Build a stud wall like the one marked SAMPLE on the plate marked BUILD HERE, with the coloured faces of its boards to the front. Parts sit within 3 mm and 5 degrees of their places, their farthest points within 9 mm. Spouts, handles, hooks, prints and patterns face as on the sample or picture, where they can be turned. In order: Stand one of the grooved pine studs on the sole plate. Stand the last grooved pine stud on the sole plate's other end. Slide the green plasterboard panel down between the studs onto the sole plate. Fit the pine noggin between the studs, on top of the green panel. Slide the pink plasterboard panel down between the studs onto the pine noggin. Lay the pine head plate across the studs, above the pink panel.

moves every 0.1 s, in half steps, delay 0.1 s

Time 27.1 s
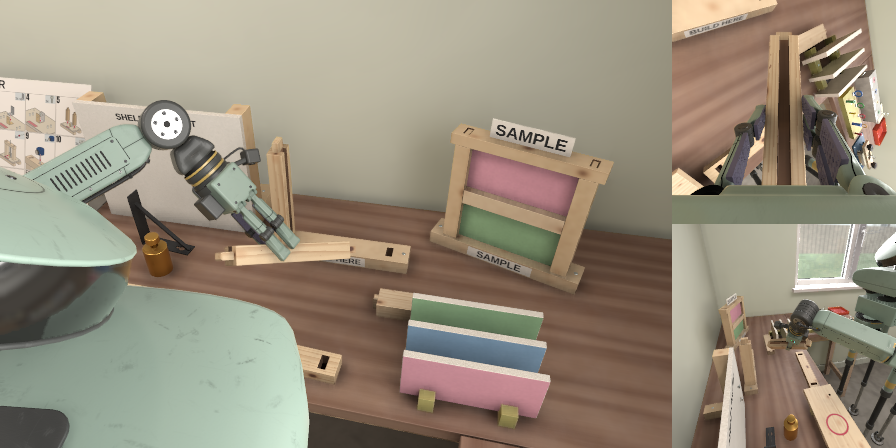C537 R474629410560579485560444443043e371607360

R555446544475472506500e556470560
R556446553475472506500e561496575
R554448561475472506500e567504578
R554450565475470506500e571496569
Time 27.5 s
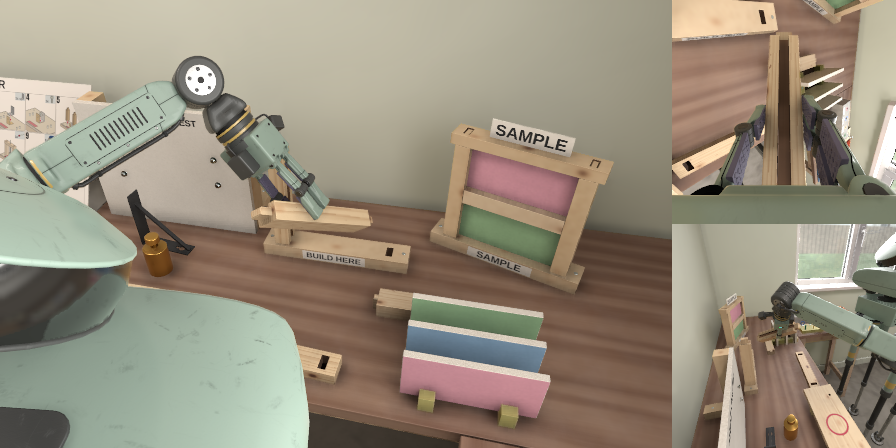C537 R485617420559579482572438468043e382599373

R553454564475470506500e573494561
R549462561477470505500e572492552
R546468559477470505500e568492542
R545472557477468505500e567498541
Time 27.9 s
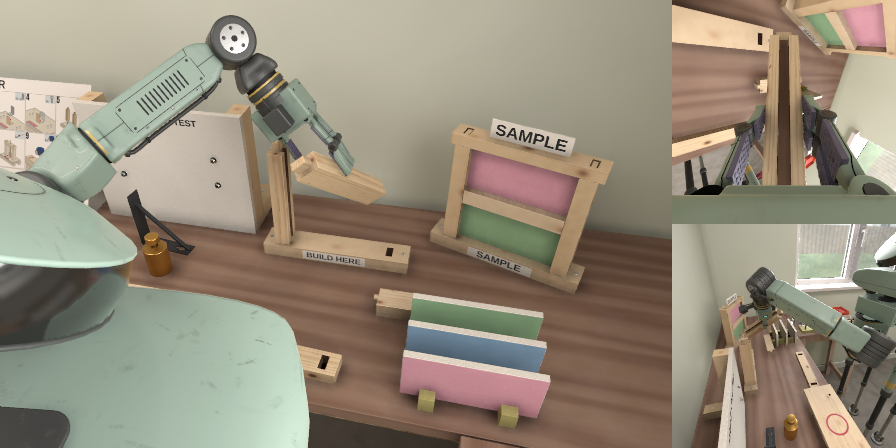C537 R496608433560578481579438496043e398598386

R540482550478470506500e562496532
R536488543477470505500
R532494537477470505500
R529498532477468505500
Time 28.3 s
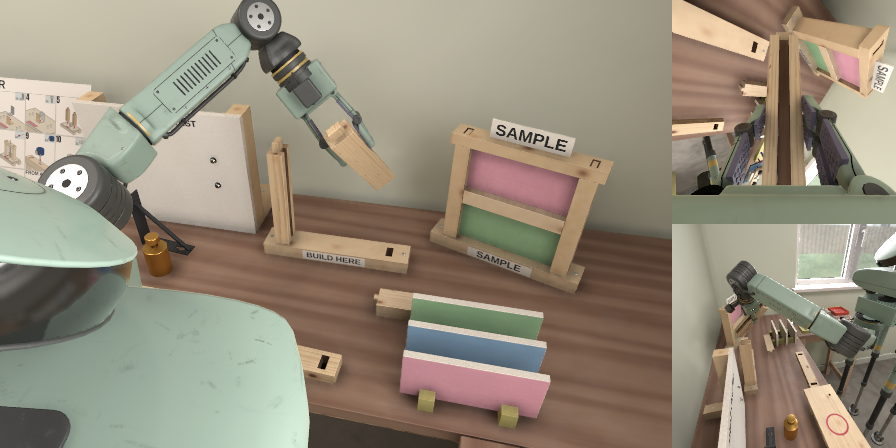C537 R505604443561577480579444524043e412596394

R526504524477468505500e528508515
R525510518477470505500e521518515
R523514514476472503500
R521516511476470503500
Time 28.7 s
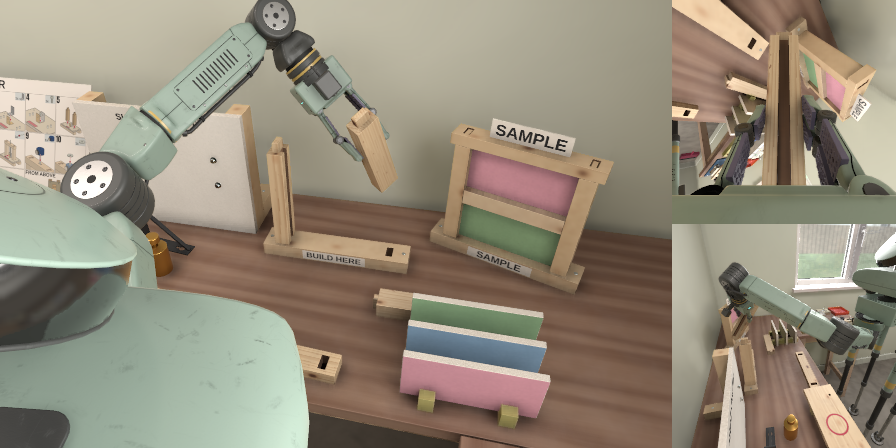C537 R510606448562576480573453550043e419597397

R519520507477470505500
R517522504477470505500
R515524502476470503500
R513528499476470503500
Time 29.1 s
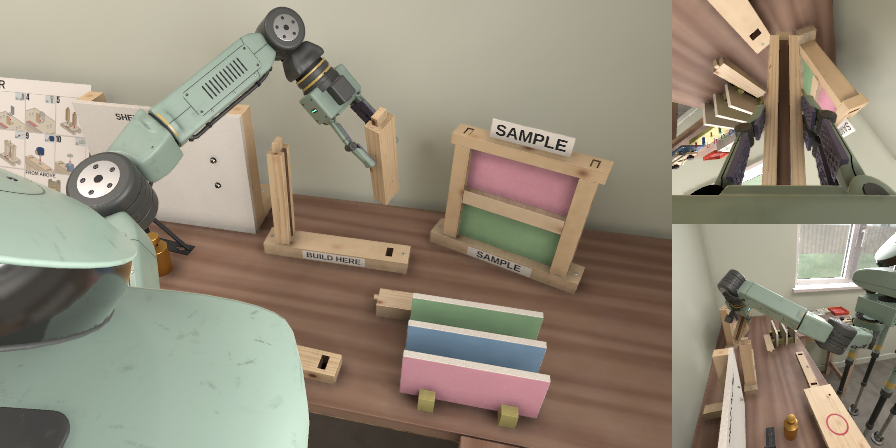C537 R514610449564574481560466572043e420598397

R512530497476470503500
R514532496476472503500
R512534497475472501500
R510536496475470501500
